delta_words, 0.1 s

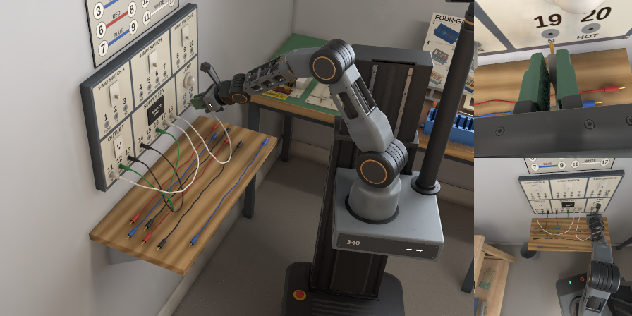R -101 1040 1621, -74 53 41, 42 -9 90, 11. Base. Camera 1213, 2 62 79, 100 -3 0

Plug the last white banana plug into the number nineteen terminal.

R right 0 close 11 B500500500
